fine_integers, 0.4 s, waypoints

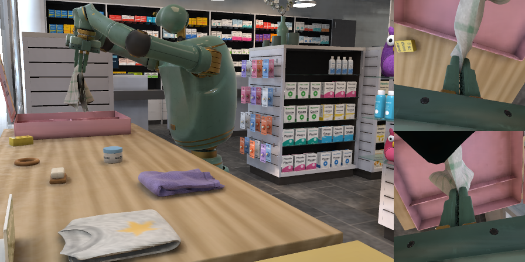R 559 -84 289, 16 10 -98, 99 -3 15, 2. L 561 47 271, 15 -12 -98, -99 -1 -15, 4. Base. Camera 800 1661 267, -41 -90 -15, -91 42 1
55896,-8414,28942,22086,21621,2849,222,56147,4711,27061,-22000,21971,-2969,372,0,0,0

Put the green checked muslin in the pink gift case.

55842,-8282,28988,22064,21607,2835,0,56102,4859,27098,-22008,21968,-3015,0,-40,-2995,3
